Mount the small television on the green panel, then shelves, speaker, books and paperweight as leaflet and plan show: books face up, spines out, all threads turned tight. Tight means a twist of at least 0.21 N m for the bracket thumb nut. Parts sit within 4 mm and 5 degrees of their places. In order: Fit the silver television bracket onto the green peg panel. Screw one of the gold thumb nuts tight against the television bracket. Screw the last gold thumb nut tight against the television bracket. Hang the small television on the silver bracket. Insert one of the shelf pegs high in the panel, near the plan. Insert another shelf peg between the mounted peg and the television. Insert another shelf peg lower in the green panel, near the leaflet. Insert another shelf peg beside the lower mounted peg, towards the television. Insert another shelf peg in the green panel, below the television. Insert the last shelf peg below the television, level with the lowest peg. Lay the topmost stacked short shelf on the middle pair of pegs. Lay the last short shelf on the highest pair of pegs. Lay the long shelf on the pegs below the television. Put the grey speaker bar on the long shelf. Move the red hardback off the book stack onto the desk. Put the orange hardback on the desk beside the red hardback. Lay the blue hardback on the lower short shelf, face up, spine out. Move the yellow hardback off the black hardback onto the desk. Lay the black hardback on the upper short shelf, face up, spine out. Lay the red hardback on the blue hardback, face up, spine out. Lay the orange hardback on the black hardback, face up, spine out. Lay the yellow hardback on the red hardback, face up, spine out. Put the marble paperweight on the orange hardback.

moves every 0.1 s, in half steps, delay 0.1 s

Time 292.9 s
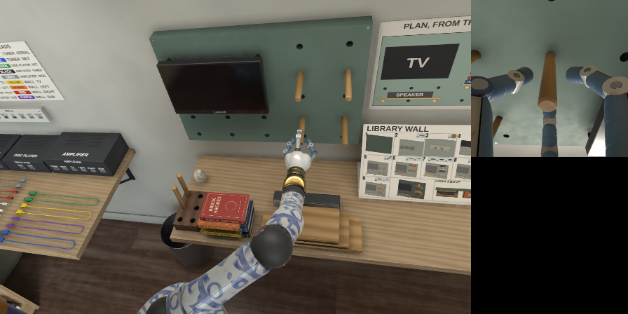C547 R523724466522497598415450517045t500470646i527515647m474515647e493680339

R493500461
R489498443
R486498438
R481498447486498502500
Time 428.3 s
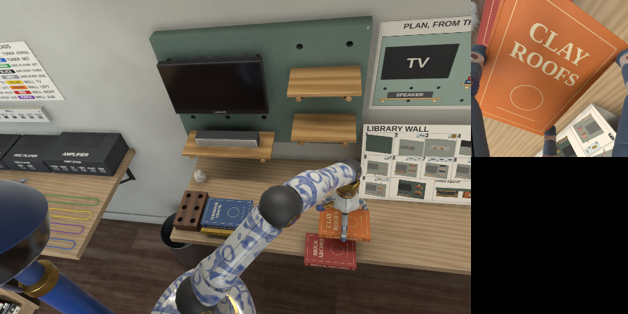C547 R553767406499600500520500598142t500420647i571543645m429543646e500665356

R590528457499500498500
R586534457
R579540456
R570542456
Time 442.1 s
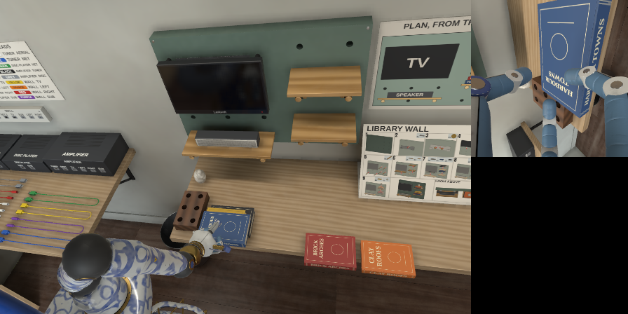C547 R438761400520558579439571464042t500469645i524514645m476514645e400652323

R489502468546494549500
R491506471537494558500m499501500
R491508477528494562500
R493510481521498563500
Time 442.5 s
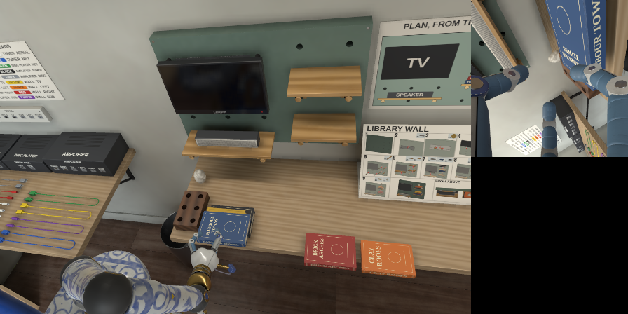C547 R435760393502531595418555484055t500464646i531518647m469518647e409667311

R495514485517500563500
R496518487515502564500
R497526488513506565500e527558487
R497536490514510562500
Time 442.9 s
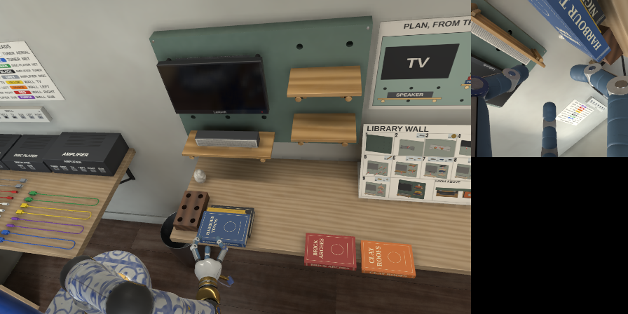C547 R433763390491514599401513489056t500464646i531518647m469518647e416677310

R500546491514518557500
R502554495511524550500
R505554496506526541500
R507548497505526533500
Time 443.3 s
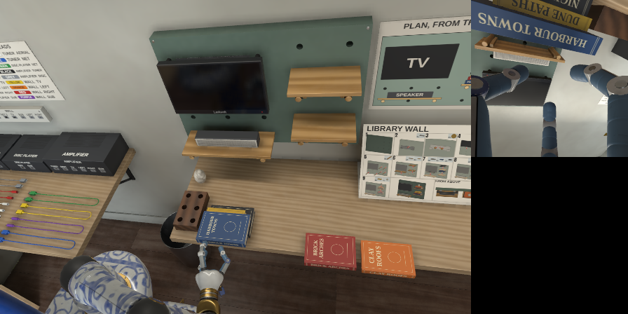C547 R433772388500501600404470500056t500464646i531518647m469518647e421693305

R506540499504522527500
R504532500501518520500
R504518500
R503506501499502503500
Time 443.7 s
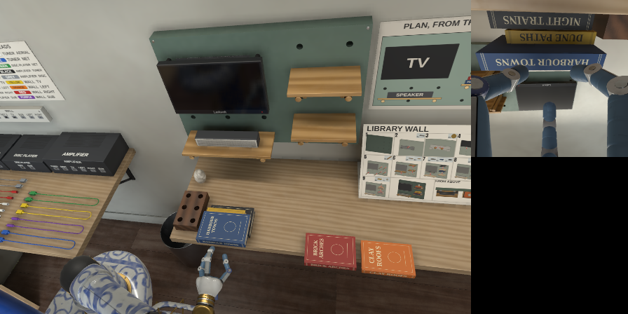C547 R435781387516499599414451514056t500464646i531518647m469518647e422703302

R500500500
hold
hold
hold
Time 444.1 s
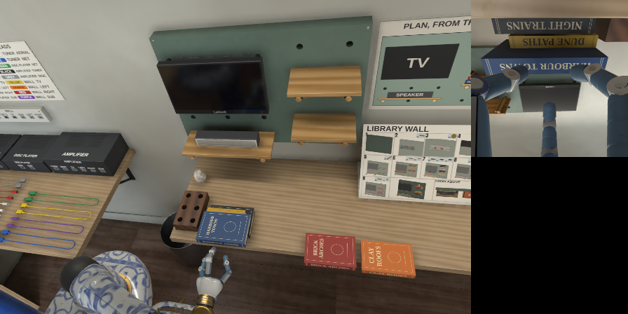C547 R436782387517500599415450515056t500464646i531518647m469518647e422704302

R507510523500502500500
R513520545500504500500e511532510
R516520557500504500500
R515512559500504500500
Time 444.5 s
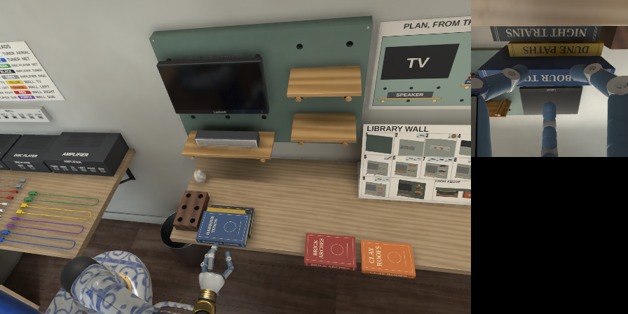C547 R437785393518500598415450516056t500464646i531518647m469518647e423707303

R512506558
R511502550
R507494539
R504490527
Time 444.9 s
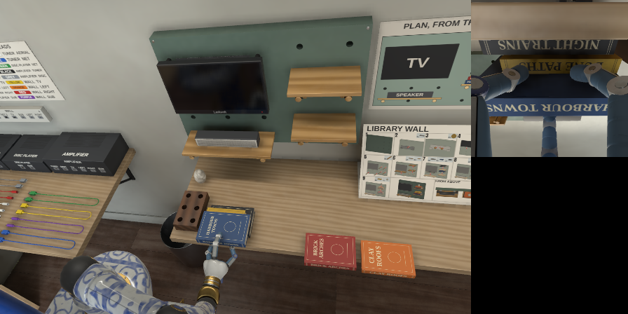C547 R440786405519499598415450516056t500464646i531518647m469518647e427712309

R502492513
hold
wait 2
Rt500509500i492495500m507496502
Rm513492498
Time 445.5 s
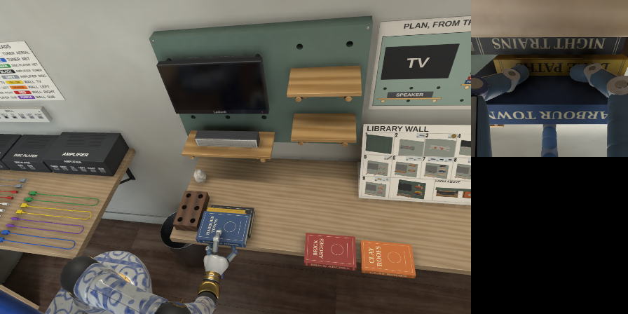C547 R441785408520500598415450517056t500464646i531518647m469518647e428711310

Ri493496500m516491495
Rt500504500m516491494
Rt500505500i496499499m515491493
Rt500507499i494499499m515491493
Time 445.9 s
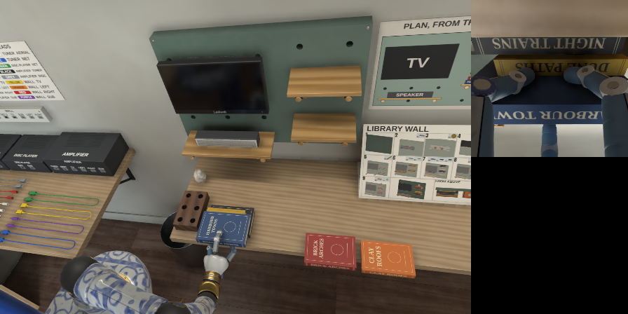C547 R441785408520500598415450517039t500471647i525513647m478513646e428711310

Rt500509498i492499498m515491493
Rt500510497i491499498
R500500500499500498500t500510496i490499497
Rt500511495i489499496
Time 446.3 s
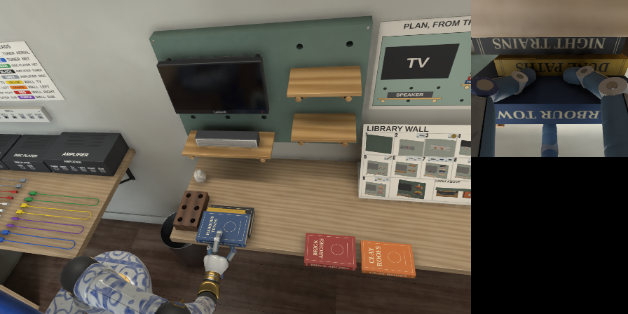C547 R441785408520500598415450517037t500473647i524513647m478513646e428711310

hold
hold
R498474496
R498450492
R498440486t500499501i500501501e483444484
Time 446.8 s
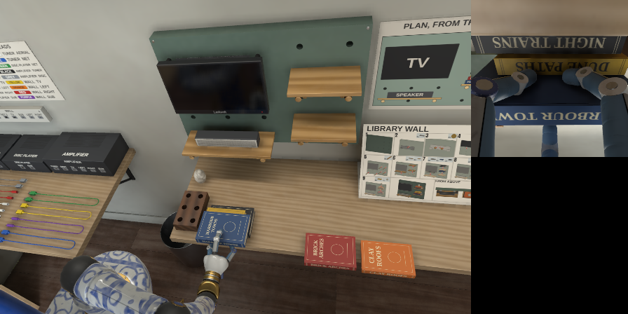C547 R441783408520500598415450517036t500475646i523513646m478514646e427709310

R498440486t500497501
R498448496t500497502
R502460508i496506500
R502476508t500503499i492511499
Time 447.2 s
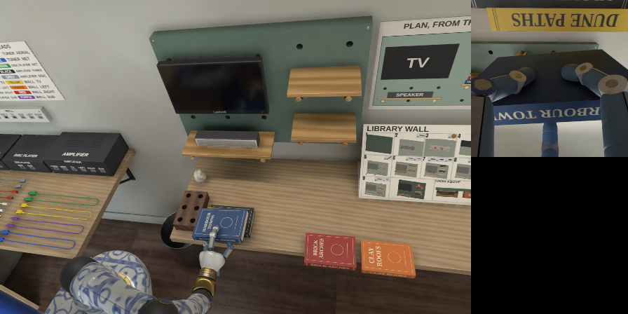C547 R440771405520501598415450518038t500471647i527509647m481512646e424697308

Rt500506498i491510499
hold
hold
hold
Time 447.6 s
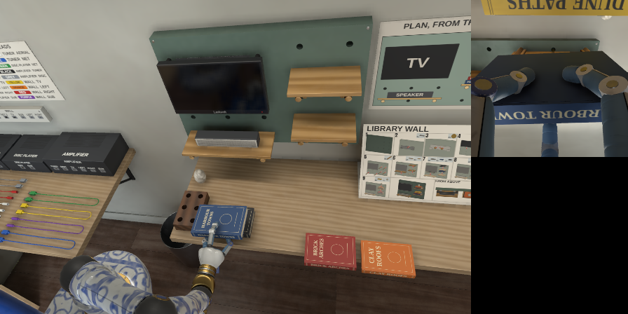C547 R440768406520501598415450518037t500472647i525511647m480513646e423695308

B500495500
B501487500
B501478501
B501469501
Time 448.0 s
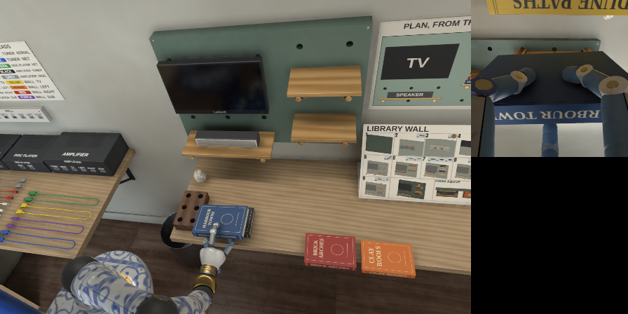C547 R443768406520500598415450517037t500472647i525512647m480513646e426695308

B502462501
B503457501
B503453501
B502451501
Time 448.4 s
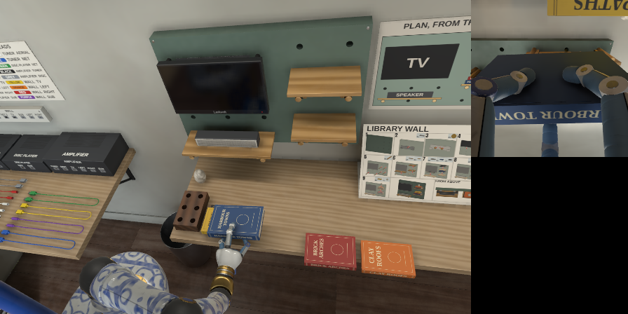C547 R458768404520500598415450517037t500472647i525512647m480513646e442695306

B502451501
B502453501
B502458501
B502464500
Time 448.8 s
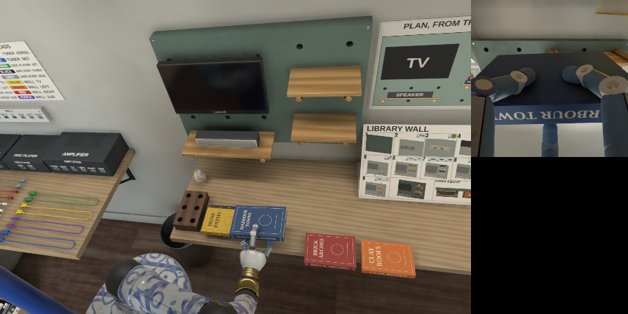C547 R479768401519500598415450517037t500472647i525512647m480513646e462695303

B502471500
B501479501
B500488501
hold
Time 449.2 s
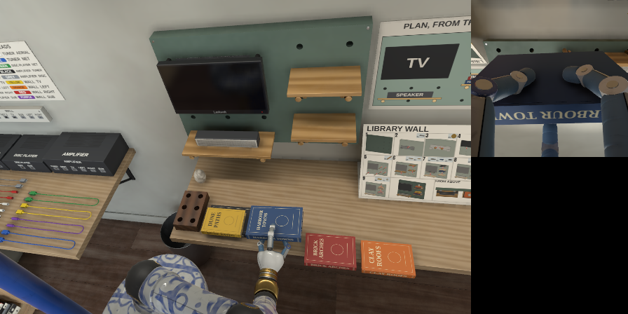C547 R492768399519500598415450517037t500472647i525512647m480513646e475695301

hold
hold
hold
R509476505504500498500
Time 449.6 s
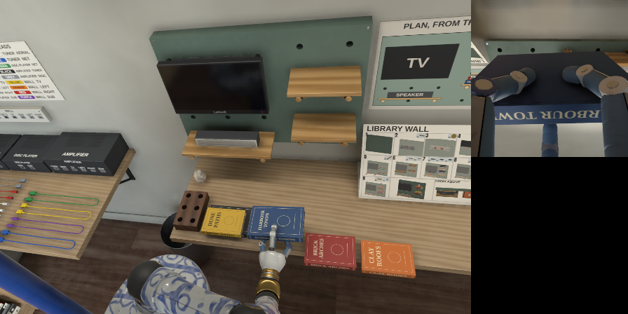C547 R492768399519500598415450517037t500472647i525512647m480513646e476695301

R519452513506500499500
R530434517506500499500
R538424520508500498500
R541418522510500498500
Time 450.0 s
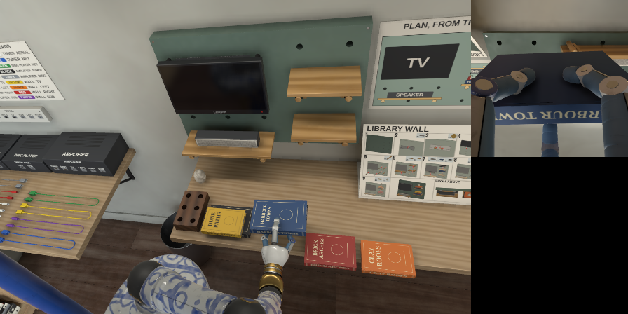C547 R496759401519498598415450515037t500472647i525512647m480513646e475688303

R546416523513502499500e487462510
R549416524513502499500e487468510
R551418525512500497500e491472513
R553420528512500497500
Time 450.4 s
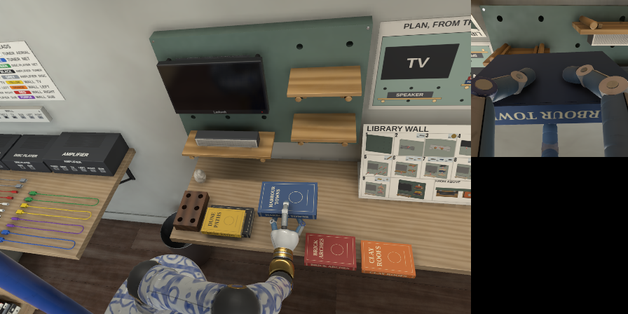C547 R506741406519490598414450512037t500472647i525512647m480513646e472679306

R554422530514502496500
R556426535514502498500
R558432539514502498500
R556440544510502498500
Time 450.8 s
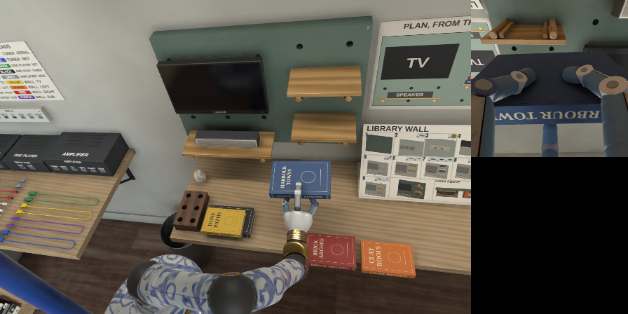C547 R518724413519482597413451507037t500473647i525512647m480513646e472675311

R553446548508502498500
R544458548e514508529
R539472546e515510526
R528482542e512510525
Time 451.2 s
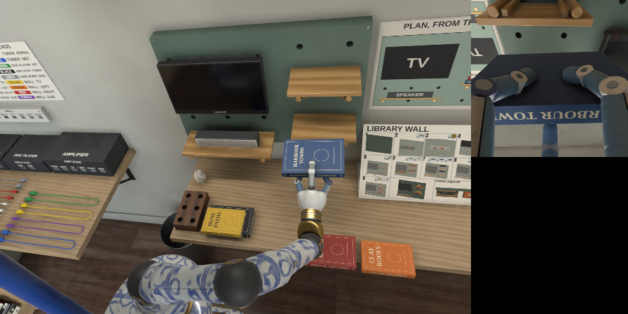C547 R529712423518476595412452505037t500473647i525512647m480513646e475675318

R521490535
R511496519
R503498505
hold
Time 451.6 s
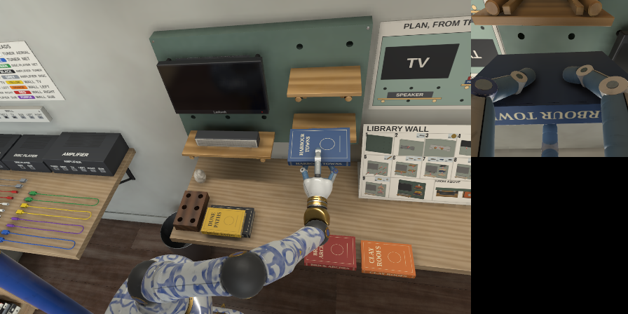C547 R534710431519476595413452505037t500473647i525512647m480513646e477677323

hold
R505500520495500503500
R511502541491500504500
R515502555487502506500
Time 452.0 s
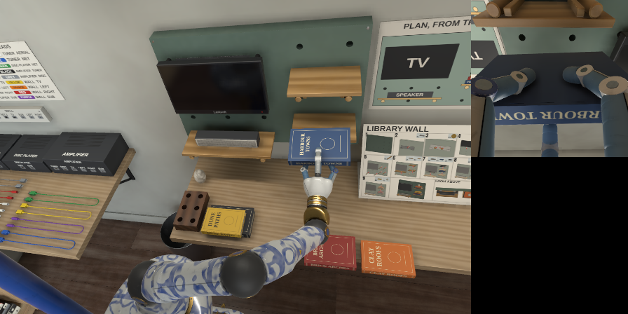C547 R535710432519478596413451506037t500473647i525512647m480513646e477677324

R517502556486502507500
R517502554487502506500
R514502549489502505500
R511506537491502504500
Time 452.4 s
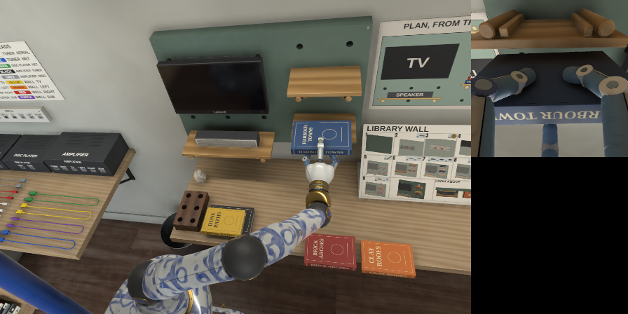C547 R538711444520488597415448511037t500473647i525512647m480513646e478676333

R507512523495500503500
R502516514
R501518506
R499510503500502500500e505510497
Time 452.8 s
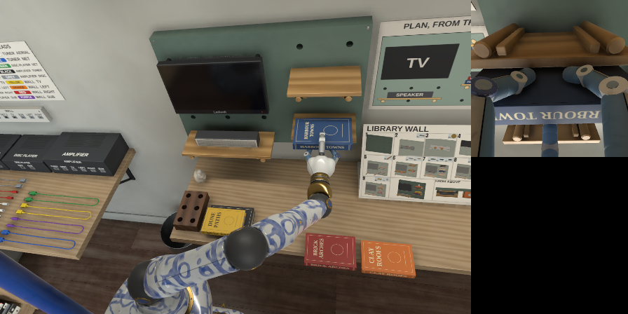C547 R540714450520493598416447513037t500473647i525512647m479513646e479677338

Re502502495
hold
hold
Rt500501500i498501500m496502500
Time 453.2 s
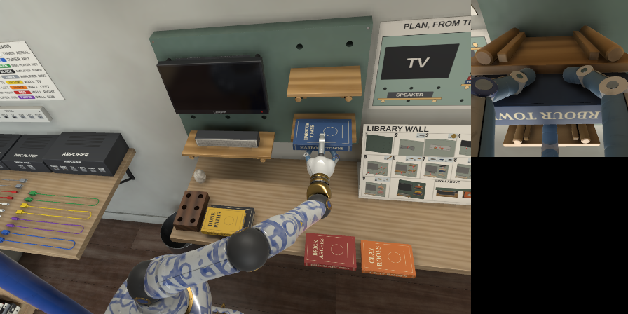C547 R540716451521493598417447514037t500473647i524512647m479513646e479678338

Rt500502499i497502500m489506501
Ri495503500m490506500
Rt500503498i494504499m489506500
Rm489507500
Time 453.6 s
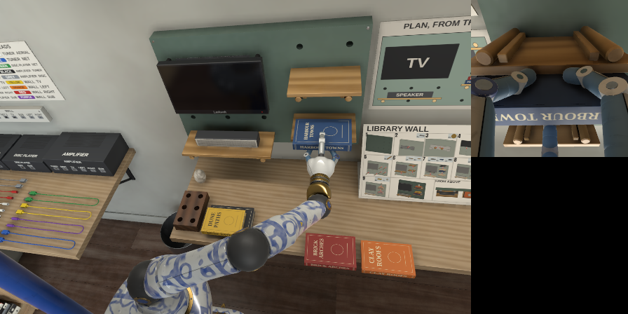C547 R540716451521493598417447514043t500474646i523513647m470518647e479678338

Ri494503498m489507499
Rt500500501i495502498
R499500498t500498501i496501498m496502499
Rt500498501i497500499m499500500
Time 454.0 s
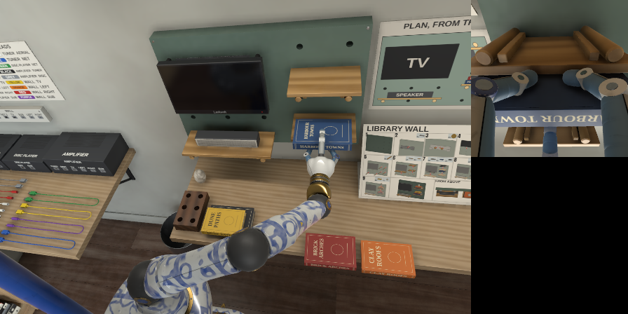C547 R540716451521493598416447514050t500475646i522514646m459525646e479678338

Ri499500500
Ri499500501
Ri500501501
Ri499502502
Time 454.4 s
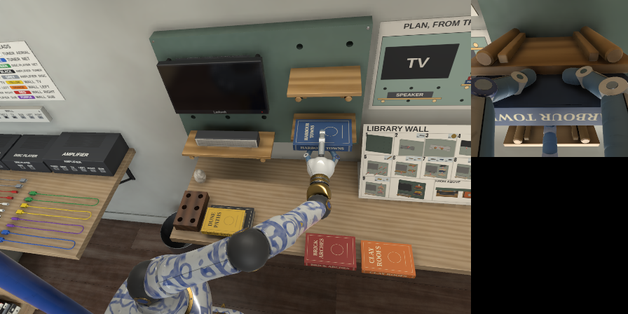C547 R540716451521493598416447514052t500473646i523512646m459525646e479678338

Ri498503501
R501496502t500500501i497504501
Ri496505499
Rt500501501i495504498
Rt500501500i495503497
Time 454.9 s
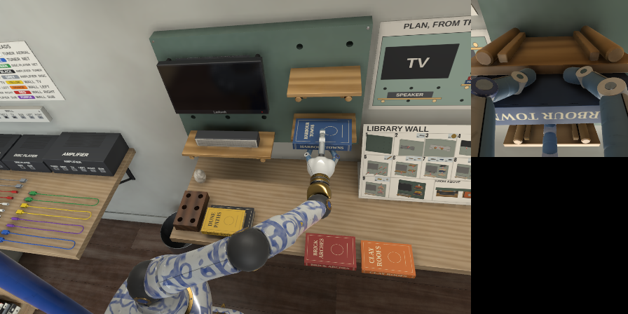C547 R540716451521493598416447514052t500473647i524514648m459525646e479678338

Ri495503496
Rt500500499i495501496
Ri496500497
R499504498t500489500i511505502m509494501
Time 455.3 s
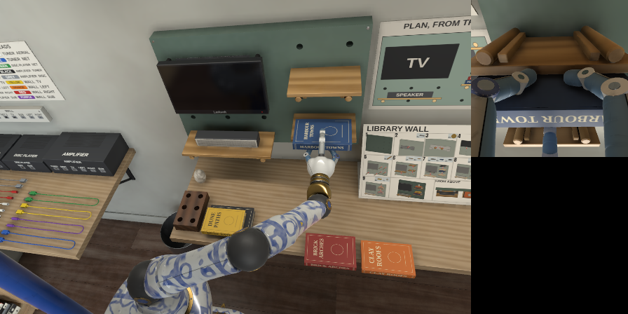C547 R540716451521493598416447514051t500474647i522514645m459525646e479678338

R499516498t500484500i519509503m505496501
R498518486t500480500i525514502m498500500
R492510464i514508500
R489500443i504503500
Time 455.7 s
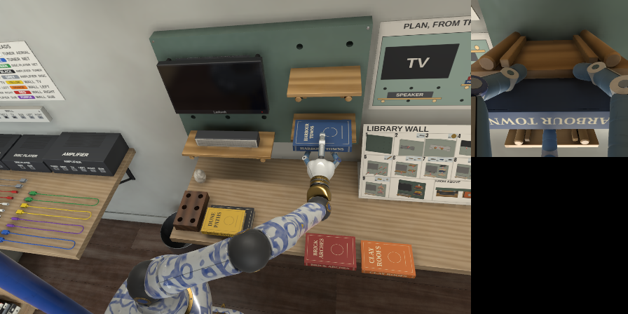C547 R540719450521493598416447514069t500459647i538522647m463521647e480679337

R486498433498498501500i498499500m498501500
R489486443496498500500e480472463
R491468467492498497500
R496456486491498495500
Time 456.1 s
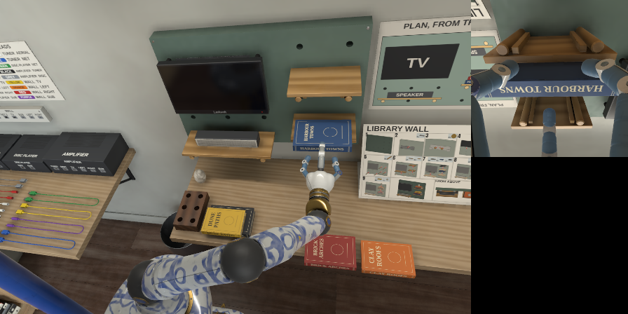C547 R537718437521494598417447515081t500452647i543524647m458524647e476674329

R498454496492498497500
R500466500493500499500
hold
R500496500
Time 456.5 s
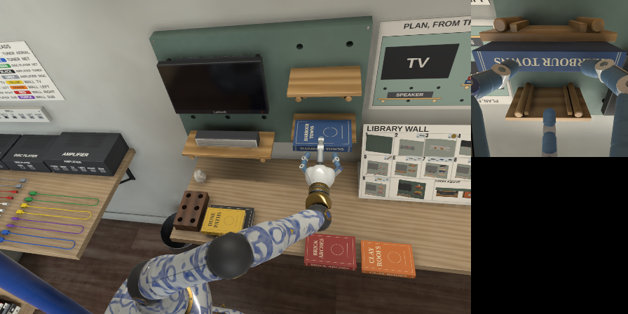C547 R536709435520500598415450518081t500452647i542524647m458524647e471666329

hold
hold
R500500509502498499500
R502500519
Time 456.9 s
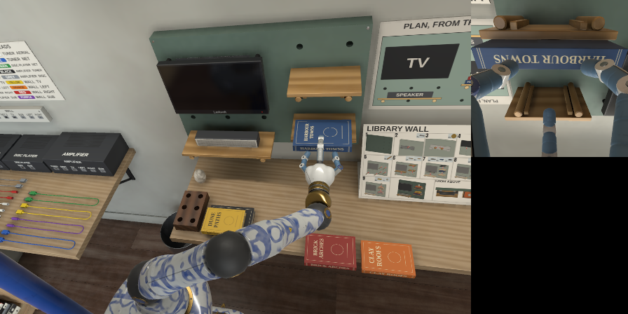C547 R536709435520500598415450518081t500452647i542524647m458524647e471665329

R505500524
R505498524
R504500522
R505500524
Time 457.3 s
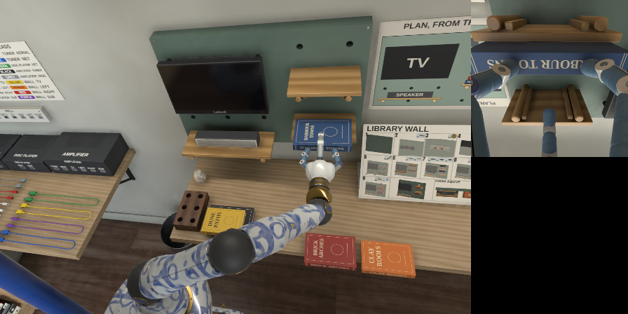C547 R537708440519500598415450516081t500452647i542524647m458524647e472667332

R506500526
R506500526
R506500526i499500500
R507500523
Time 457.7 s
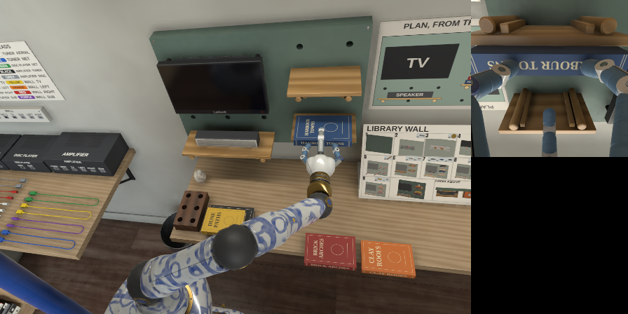C547 R538708445519500598415450516080t500452647i542524647m458524647e474669335

R505500524
R504500522
R503500516i500499500e506510504
hold
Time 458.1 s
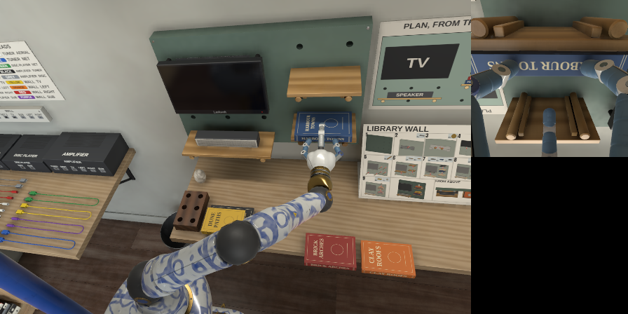C547 R539709450519500598415450517080t500452647i541524647m458524647e475671339

hold
hold
hold
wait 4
R503500505
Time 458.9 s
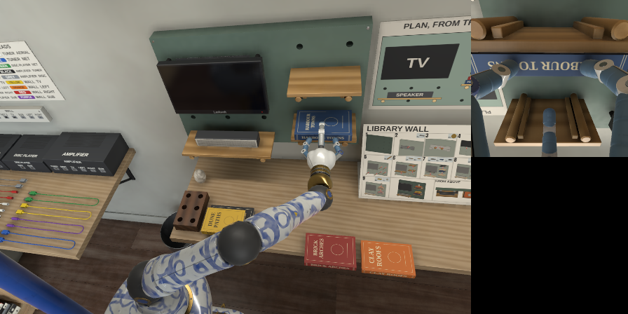C547 R540709451519500598415450517080t500452647i541524647m458524647e476672338

R502500510i501500499
R501500513
R501500511
R501500506
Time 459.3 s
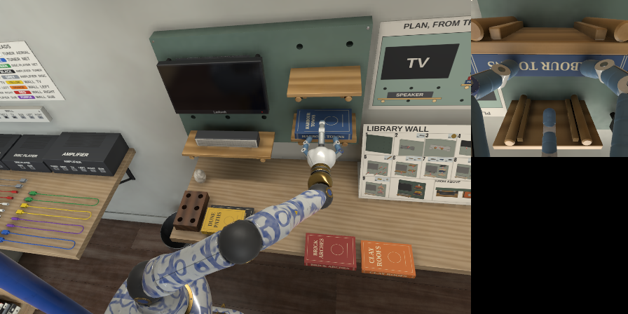C547 R540709453519500598415450517080t500452647i541524646m458524647e476672340

hold
Ri501500501
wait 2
R502500504i501501501
hold
R500500504
hold
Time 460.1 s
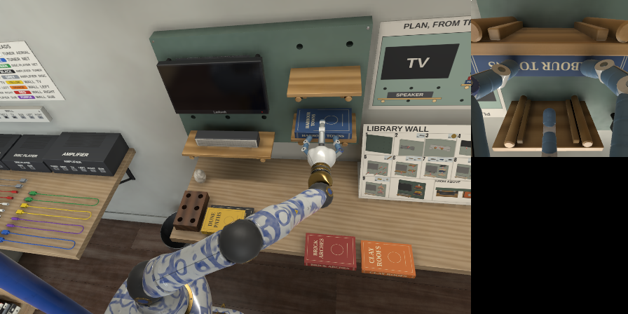C547 R540709453519500598415450517080t500452647i542524647m458524647e476672340

Ri501500500
R501500502t500501500
R499500498t500497500i503501500m498502500
R495500476t500491500i509504500m493504500
R487498453498504501500t500485500i513507500m488507500
R472490454491522504500t500483500i515508500m485509500
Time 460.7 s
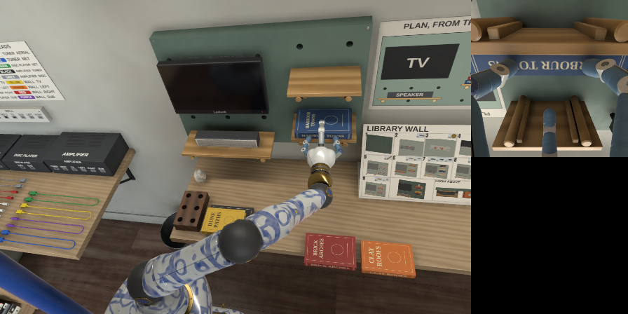C547 R540709452519500598415450517086t500449647i545526647m456525647e476672339

R452490469479538508500t500483500i515509500m484509500
R436502481463540515500t500483500i515509500m484509500
R430514487449534524500t500484499i515509498m484509498
R425520491444528531500t500485496i515509495m485509495
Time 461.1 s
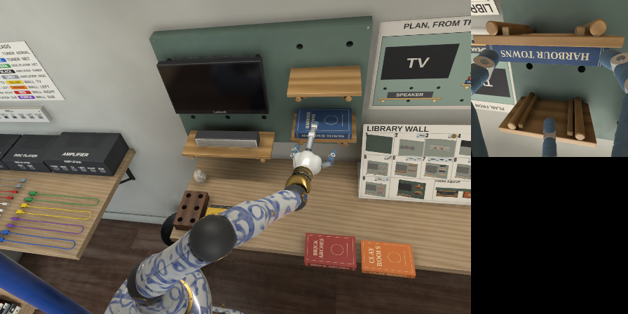C547 R531708444540516590425449542130t500427647i563536647m437536647e461654336

R426522493446526536500t500484492i515509491m485509491
R430526491454530544500
R430528491463534548500t500491495e487494500
R427530495469536552500
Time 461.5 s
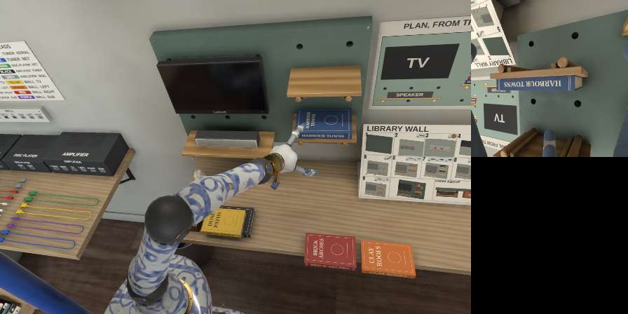C547 R515715441546558568450454573142t500408640i580547640m420546640e444642339

R423532496472538553500t500499499
R424536494474540552500
R421540493473542550500
R418544494471544547500
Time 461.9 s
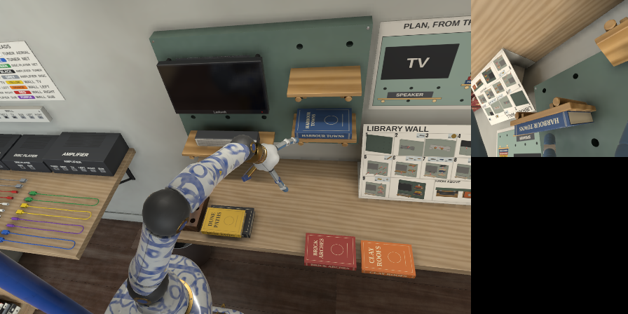C547 R498723438533585542491459591142t500404638i583548638m417548638e443642344

R416546495470544545500
R415550493467542542500
R417554493465540539500e536534558
R418558494464538532500e535538561
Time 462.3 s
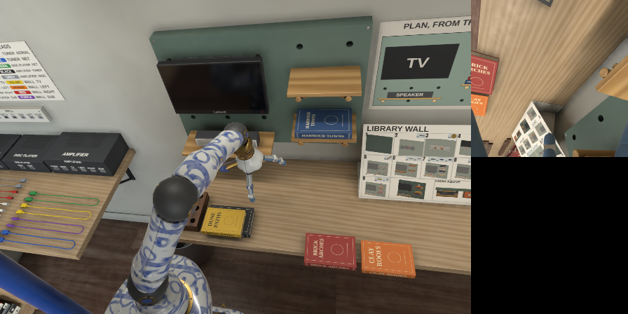C547 R479734436511598514531483594142t500404638i583548638m417548638e446645355

R418560494466532527500e528538560
R418562494476514516500e512526545
R421564491488496508500
R424564489500482500500
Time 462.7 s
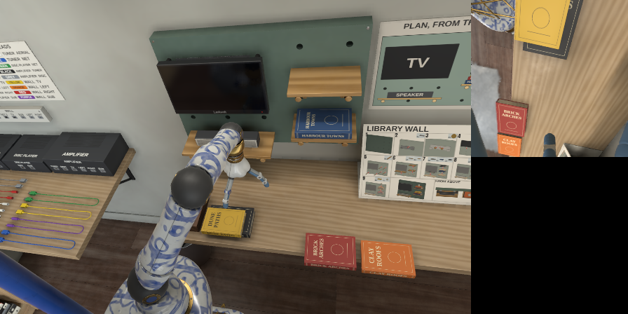C547 R461747434493599490550512586142t500404638i583548638m417548638e451652366

R432564492509474496500
R446560492513470494500
R460554495514468496500
R474546497512470497500
